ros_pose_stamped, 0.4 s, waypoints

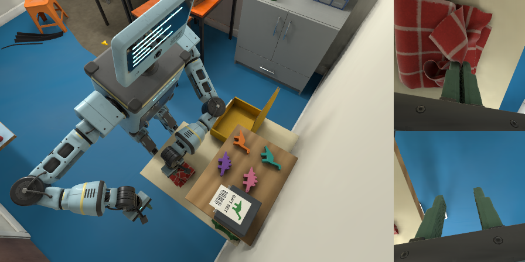R 342 -417 885, 18 0 -98, 0 -100 0, 40. L 306 -186 804, -1 -7 -100, -11 -99 7, 3. Base. Camera 639 -373 1936, -30 35 -89, 80 59 -3
right_pose: {position: {x: 0.3421, y: -0.4166, z: 0.8853}, orientation: {x: 0.996, y: -0.002, z: 0.093, w: 0.000}}
right_gripper: {position: 0.0399}
left_pose: {position: {x: 0.3061, y: -0.1858, z: 0.8036}, orientation: {x: 0.998, y: -0.053, z: -0.006, w: 0.035}}
left_gripper: {position: 0.0028}
base: {forward: 0.0000, left: 0.0000, turn_left: 0.000}

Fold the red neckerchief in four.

left_pose: {position: {x: 0.3064, y: -0.1846, z: 0.7959}, orientation: {x: 0.997, y: -0.053, z: -0.004, w: 0.048}}
left_gripper: {position: 0.0167}
base: {forward: 0.0001, left: 0.0000, turn_left: 0.000}
